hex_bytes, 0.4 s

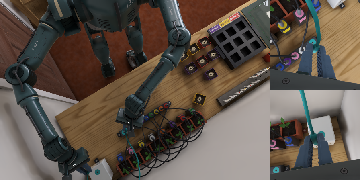R -187 806 -227, 36 74 -57, -85 0 -53, 11. L -19 834 -53, -16 86 -48, -96 -2 29, 11. Base. Camera 1040, 2 99 15, 100 -2 0

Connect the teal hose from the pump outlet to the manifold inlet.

766859ADB61FA7999AFFF6DF844BA48659A577DFFF800800800
